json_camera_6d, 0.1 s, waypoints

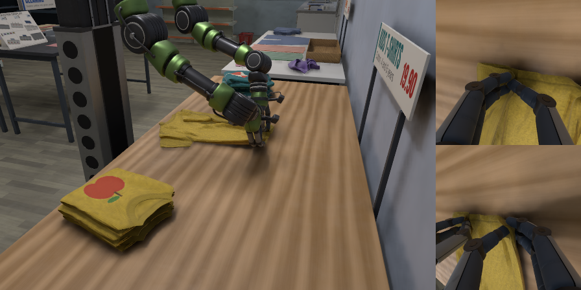R 140 -13 1090, 29 63 72, -23 78 -58, 0, tips 0 -3 144, 12 4 147, -12 5 148. L 173 -66 1194, 23 77 59, -28 63 -72, 0, tips 0 7 144, 12 -4 146, -12 -2 146. Base. Camera 504, 0 -89 -45
{"right": {"position": [0.140, -0.013, 1.090], "rotation": [0.929, -0.002, -0.371, -0.232, 0.777, -0.585], "gripper": 0.000, "thumb": [0.000, -0.003, 0.144], "index": [0.012, 0.004, 0.147], "middle": [-0.012, 0.005, 0.148]}, "left": {"position": [0.173, -0.066, 1.194], "rotation": [0.932, -0.006, -0.363, -0.277, 0.632, -0.723], "gripper": 0.000, "thumb": [0.000, 0.007, 0.144], "index": [0.012, -0.004, 0.146], "middle": [-0.012, -0.002, 0.146]}, "base": [0.000, 0.000, 0.000]}

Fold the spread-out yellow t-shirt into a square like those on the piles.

{"right": {"position": [0.140, -0.013, 1.091], "rotation": [0.927, -0.007, -0.375, -0.230, 0.779, -0.583], "gripper": 0.000, "thumb": [0.000, 0.027, 0.122], "index": [0.012, -0.023, 0.130], "middle": [-0.012, -0.026, 0.130]}, "left": {"position": [0.172, -0.068, 1.191], "rotation": [0.933, -0.003, -0.361, -0.279, 0.627, -0.727], "gripper": 0.034, "thumb": [0.000, 0.027, 0.146], "index": [0.012, -0.027, 0.147], "middle": [-0.012, -0.027, 0.147]}, "base": [0.000, 0.000, 0.000]}
